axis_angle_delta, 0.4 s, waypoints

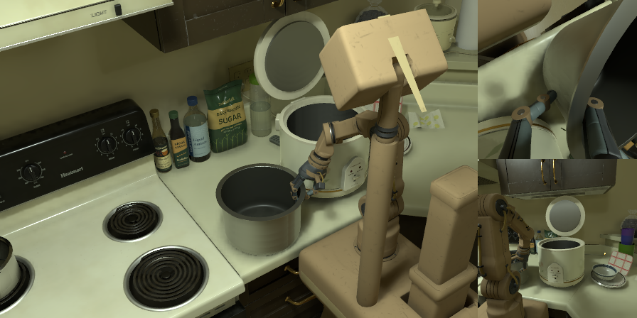R 284 93 108, 15 36 -92, 36 85 39, 3, tips 0 -8 122, 10 9 123, -10 10 124. Camera -679 805 1133, 71 -38 -59, -52 -85 -7

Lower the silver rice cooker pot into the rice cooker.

position: 0.1 -0.1 0.1; gripper: 0.0; thumb: 0.0 2.2 -1.3; index: 0.0 -1.9 -1.0; middle: 0.0 -1.9 -1.0
